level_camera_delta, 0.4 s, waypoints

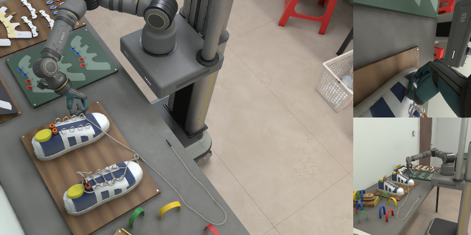R -230 1244 804, 15 70 -70, 76 37 54, 0, tips 15 32 90, 16 45 91, 5 37 55. Base. Camera 2103, 8 83 55, 100 -9 0

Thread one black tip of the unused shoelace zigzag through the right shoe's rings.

R499504501499501500500t500498500i500502500m500499501
